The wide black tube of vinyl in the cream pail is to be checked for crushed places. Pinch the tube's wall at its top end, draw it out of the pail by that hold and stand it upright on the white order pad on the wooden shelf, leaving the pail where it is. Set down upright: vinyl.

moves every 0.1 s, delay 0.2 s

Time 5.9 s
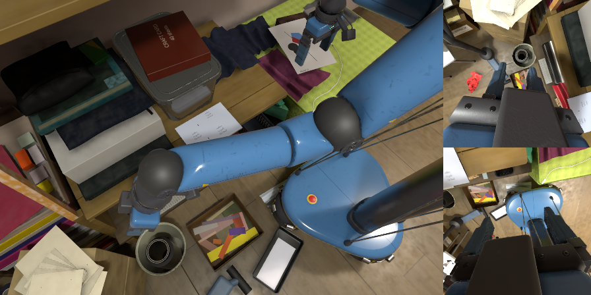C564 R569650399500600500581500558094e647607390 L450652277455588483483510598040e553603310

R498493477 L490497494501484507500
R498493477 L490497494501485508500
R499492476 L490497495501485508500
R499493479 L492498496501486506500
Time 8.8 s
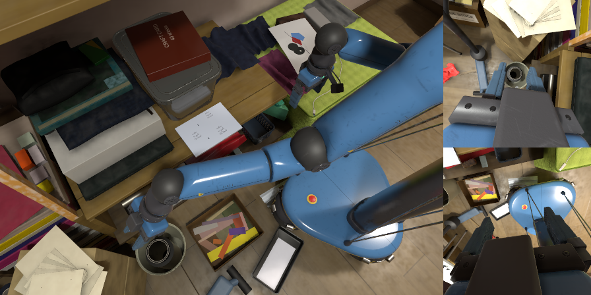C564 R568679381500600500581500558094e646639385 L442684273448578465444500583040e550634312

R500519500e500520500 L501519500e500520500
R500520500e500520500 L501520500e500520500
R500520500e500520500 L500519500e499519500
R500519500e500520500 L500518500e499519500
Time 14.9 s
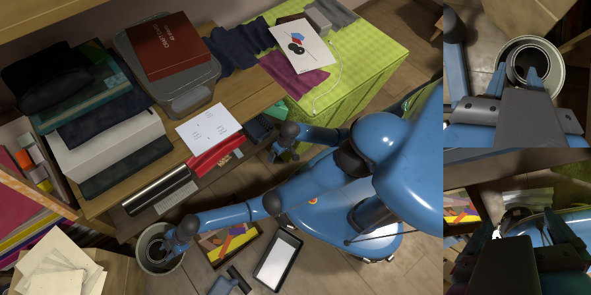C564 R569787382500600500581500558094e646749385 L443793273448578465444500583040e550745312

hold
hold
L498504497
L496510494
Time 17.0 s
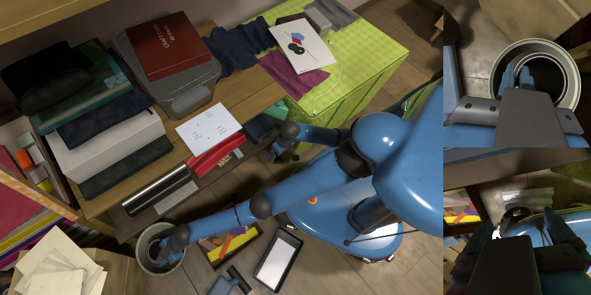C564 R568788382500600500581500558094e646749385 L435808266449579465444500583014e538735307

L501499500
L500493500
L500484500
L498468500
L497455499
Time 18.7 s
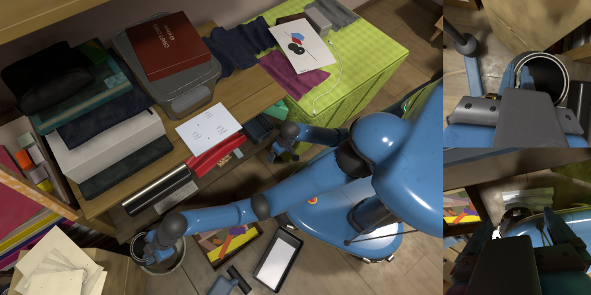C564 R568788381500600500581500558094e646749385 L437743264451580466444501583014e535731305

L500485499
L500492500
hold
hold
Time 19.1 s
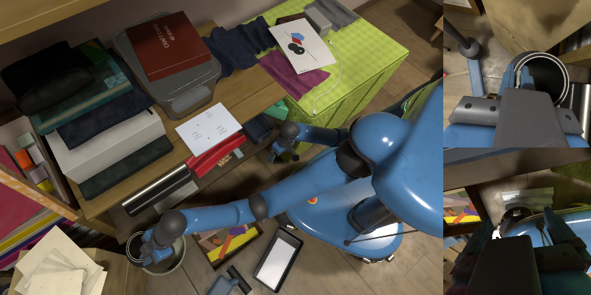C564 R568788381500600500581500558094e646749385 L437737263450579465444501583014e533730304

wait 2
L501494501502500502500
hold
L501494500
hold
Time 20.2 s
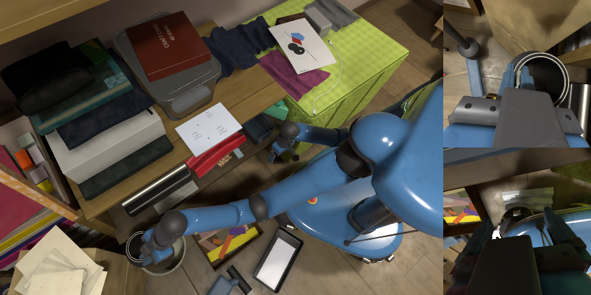C564 R568788381500600500581500558094e646749385 L437736263449579466444500583014e533730304

R500489500e501488500 L501485501e500488500
R500486500e501485500 L501483500e501485500
R501484500e501483500 L502481500e500483500
R501480500e500481500 L501476500e500480500
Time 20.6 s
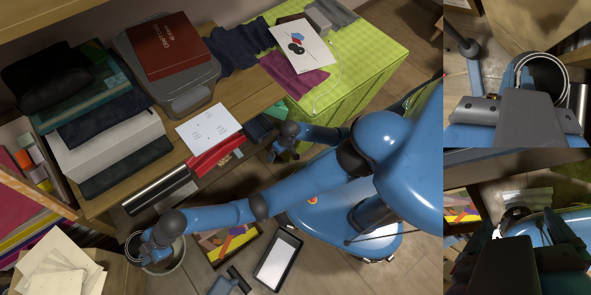C564 R568784381500600500581500558094e646745385 L437733263449579466444500583014e533725304

R501477500e500480500 L501473501e499479500
R500474500e499479500 L501470501e498478500
R500475500e499479500 L501472501e498478500
R500477500e500480500 L501474501e499479500
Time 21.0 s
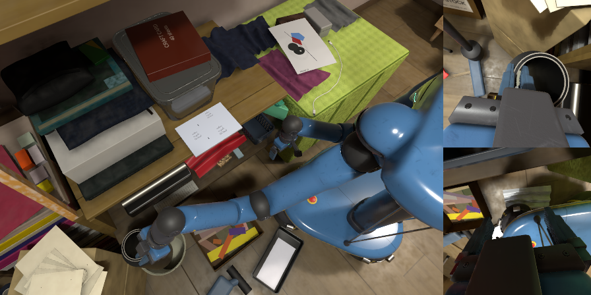C564 R569775381500600500581500558094e646736385 L437723263450579466444500583014e533716304

R501480500e500480500 L501477501e500480500
R501480500e501480500 L501477501e500480500
R501480500e500480500 L501476500e500480500
R500479500e500480500 L502475500e499479500
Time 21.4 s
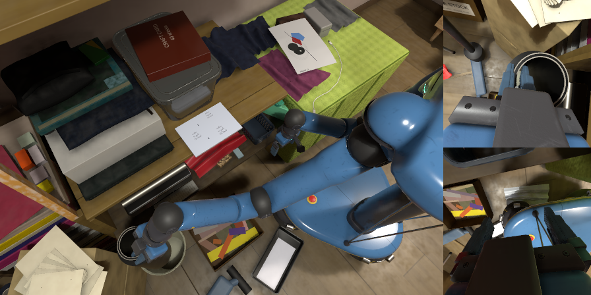C564 R568766381500600500581500558094e645729385 L437715263450579466444500583014e532709304

R500479500e500480500 L502476501e500480500
R501479500e500480500 L501476501e500480500
R501480501e501480500 L501477501e500480500
R501479501e500480500 L501475500e499479500
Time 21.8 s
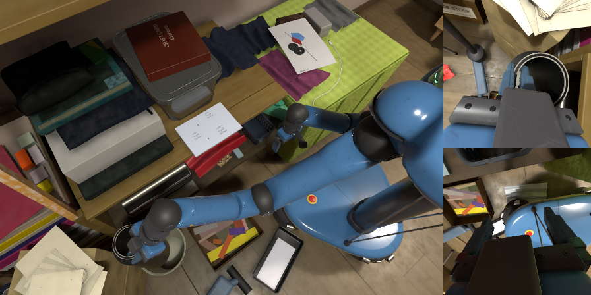C564 R568756381500600500581500558094e645718385 L437704263450579466444500583014e532698304

R501479500e500480500 L501476501e499479500
R500480500e500480500 L501476501e500480500
R500481500e500480500 L501477501e500480500
R501480500e501480500 L502477500e500480500
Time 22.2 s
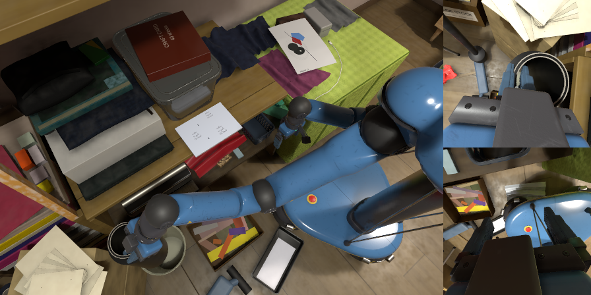C564 R568748381500600500581500558094e645711385 L437696263450579466444500583014e532691304

R501478500e501480500 L502476500e500479500
R501479500e500480500 L501476501e500479500
R501479500e500480500 L501475501e499479500
R501479500e500480500 L501476501e499480500
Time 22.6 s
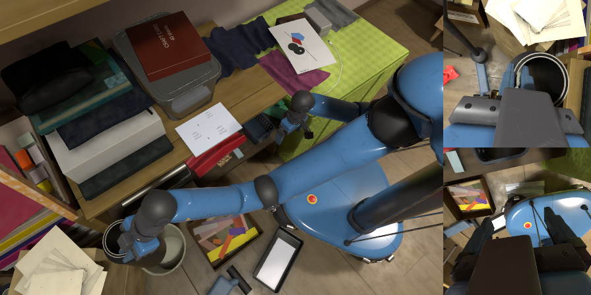C564 R568738381500600500581500558094e645700385 L437686263450579466444500583014e532680304

R500480500e500480500 L502476501e500480500
R501480500e500480500 L502476501e500480500
R501478501e500480500 L501475501e499479500
R501480501e500480500 L501477501e500480500
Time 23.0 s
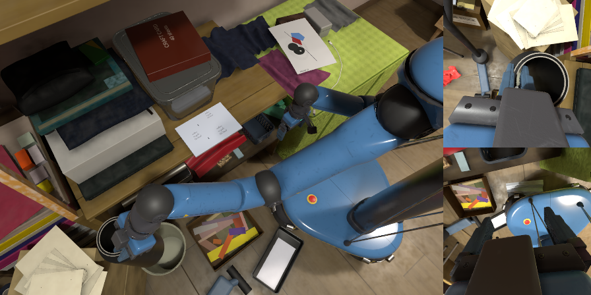C564 R568730381500600500581500558094e645693385 L437679263450579466444500583014e532673304

R501481500e500480500 L502477501e500480500
R501479500e500480500 L502475500e499479500
R501478500e500480500 L501475500e499479500
R501479500e500480500 L501476501e500480500
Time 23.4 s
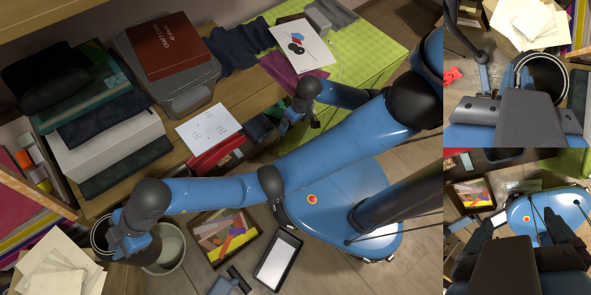C564 R568721381500600500581500558094e645684385 L437670263450579466444500583014e533664304

R501480500e500480500 L502477501e500480500
R501479500e500480500 L502476501e500479500
R501480501e500480500 L501476501e500479500
R501479501e500480500 L501476501e499479500
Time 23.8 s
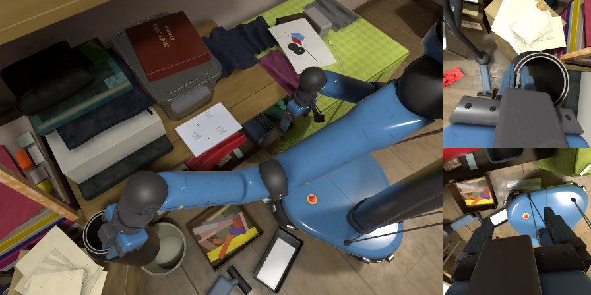C564 R568712381500600500581500558094e645675385 L437661263450579466444500583014e532655304

R501480500e500480500 L502477501e500480500
R500483500e501480500 L502479501e501481500
R501486500e502482500 L502482500e502483501
R501489500e501487500 L502486500e501487500
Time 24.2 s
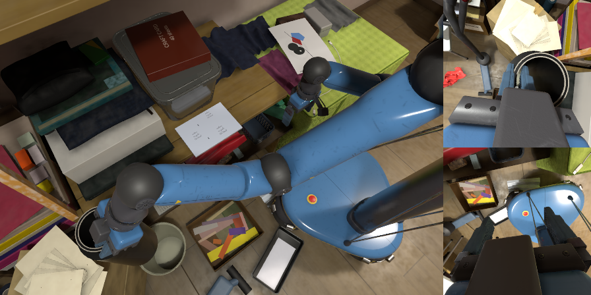C564 R568703381500600500581500558094e645666385 L437652263450579466444500583014e533646304

R501493500e501493500 L502490501e500493500
hold
hold
hold
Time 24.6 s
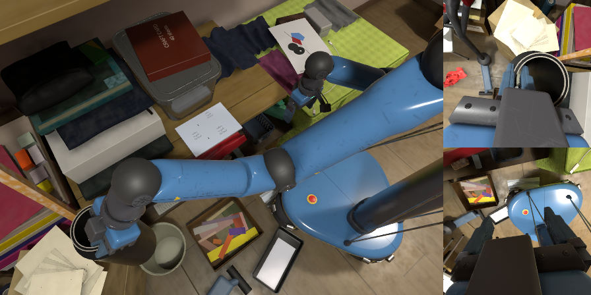C564 R568698381500600500581500558094e646660385 L437647263450579466444500583014e533640304

hold
L503495505501503501500
L506495511501507501500
L510495519500510501500
L514493526500513501500
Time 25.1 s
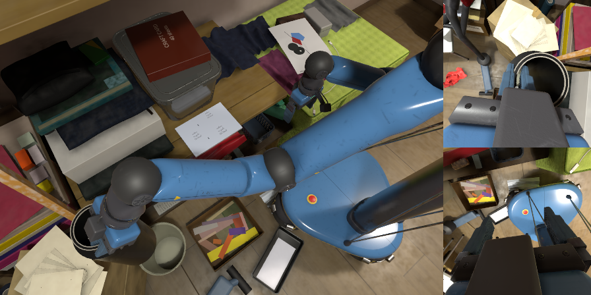C564 R568698381500600500581500558094e646660385 L438647265448579468447500585014e534642304

L518494535501514501500
L521494540501514501500
L523494543500514501500
L524493545500514501500
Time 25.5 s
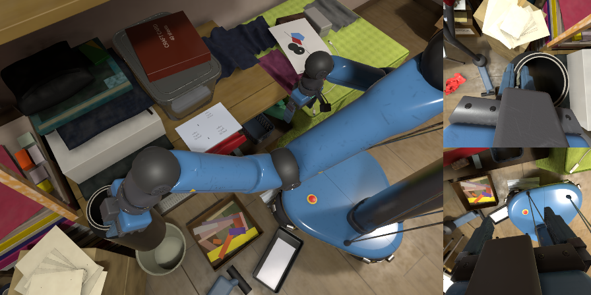C564 R568698381500600500581500558094e646660385 L443646275444580477462500593013e538646307

L524494546501514501500
L524494546501514501500
L524495547501515501500
L524495548501515501500
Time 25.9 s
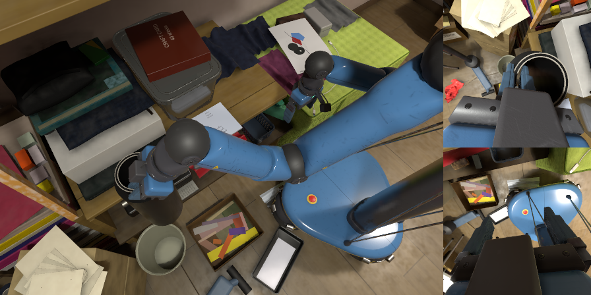C564 R568698381500600500581500558094e646660385 L453645295440579489483501599013e546652313

L523495549501514500500
L522495549501514500500
L521496550501514501500
L520497551501514501500
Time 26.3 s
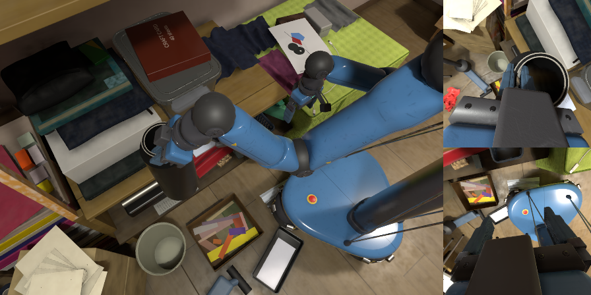C564 R568698381500600500581500558094e646660385 L463644316439580503506501600013e552656319

L519497551501515500500
L518497552501514499500
L517498552501511499500
L516498552502508500500
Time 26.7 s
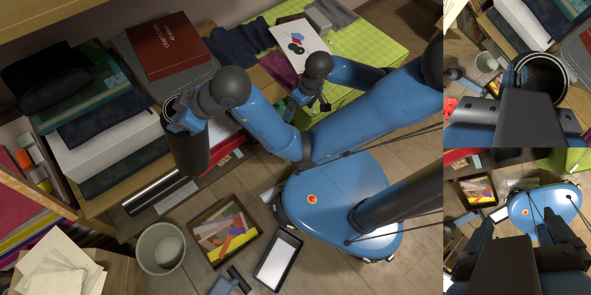C564 R568698381500600500581500558094e646660385 L472643341442579517530502595013e557659328

L516499549502505500500
L516501545
L513506535
L509510524
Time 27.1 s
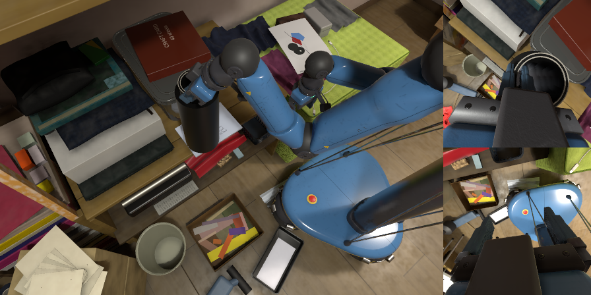C564 R568698381500600500581500558094e646660385 L477644361444579523539501592014e559660334

L506511512
L503510503
L502508499
L501505499
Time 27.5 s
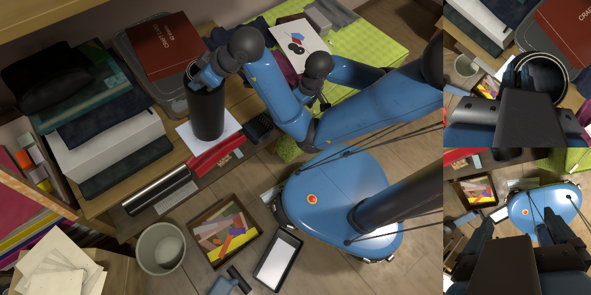C564 R568698381500600500581500558094e646660385 L481649373444579523540501592014e564661337

L502502500
L502502500500500500500
hold
hold
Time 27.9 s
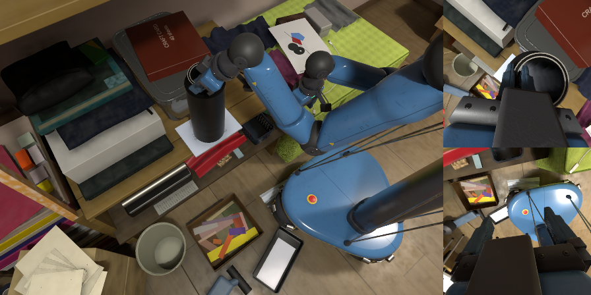C564 R569698381500600500581500558094e646660385 L481652372444579524540500592013e566662336

L500504501499500499526
hold
hold
hold
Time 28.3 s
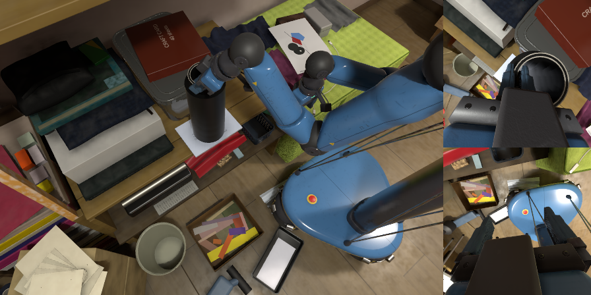C564 R569698381500600500581500558094e646660385 L481652372444579524540501592013e566662336

hold
hold
L501498499
L501493499500499500500
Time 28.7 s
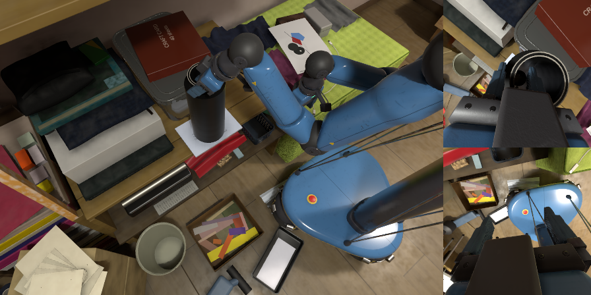C564 R568698382500600500581500558094e646660385 L481653373444580523540501592039e566662336

L502487498501498502500
L505478497501496503500
L506470494501495504500
L501469484501495505500
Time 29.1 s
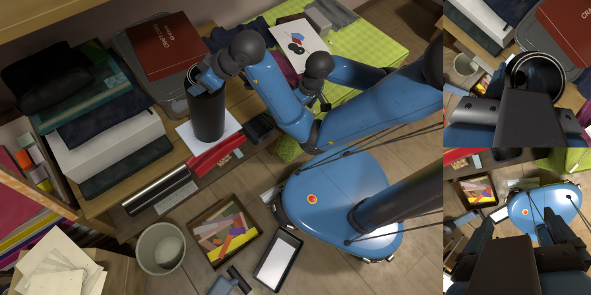C564 R568698381500600500581500558094e646660385 L482649372442578523538501593039e565661337

L494473473501495504500
L486482464502495504500
L482489460502495504500
L483493462501495504500
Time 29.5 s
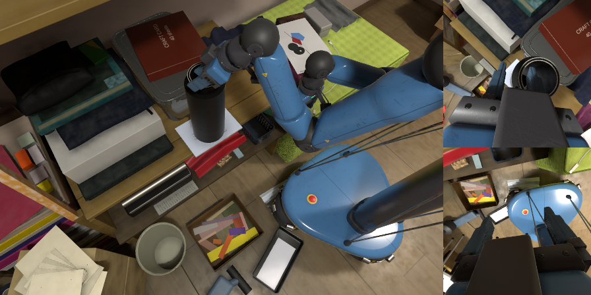C564 R569698381500600500581500558094e646660385 L482637365436575520531502595039e561660337

L485493467501495505500
L489495476501496504500
L493497485500497503500
L497498493
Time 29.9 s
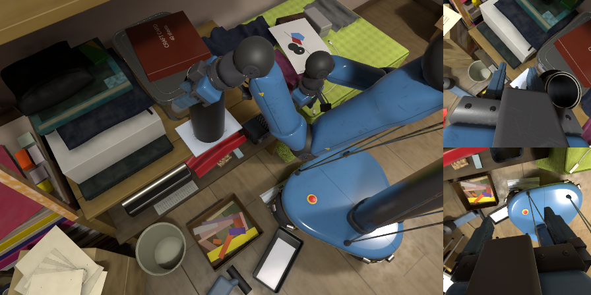C564 R568698381500600500581500558094e646660385 L474633347430569516523501597039e558660330

hold
L500500500500499500500
L500500500
hold
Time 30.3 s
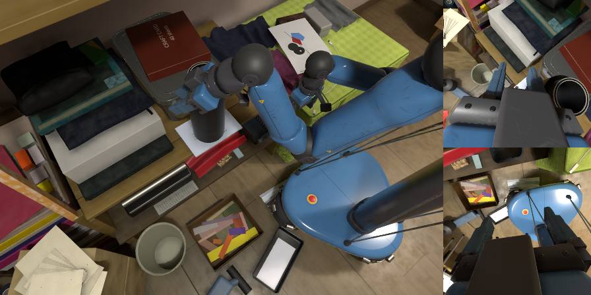C564 R568698381500600500581500558094e646660385 L473633344428568515521501598039e558660329

hold
hold
L500500500
L500501500
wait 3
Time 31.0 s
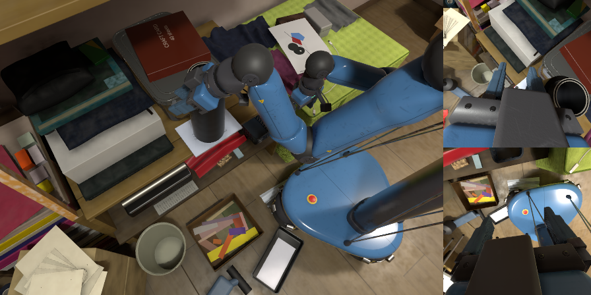C564 R568698381500600500581500558094e646660385 L473633344428568514521501598039e559660329

hold
hold
hold
hold
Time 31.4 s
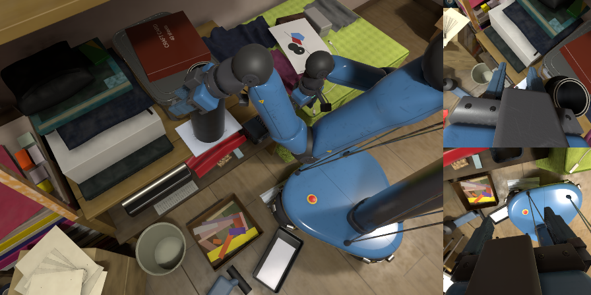C564 R568698381500600500581500558094e646660385 L473633344428568514521501598039e559660329

hold
hold
hold
hold
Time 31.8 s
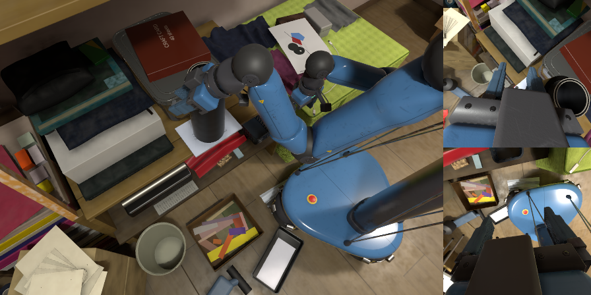C564 R568698381500600500581500558094e646660385 L473633344428568514521501598039e559660329

done
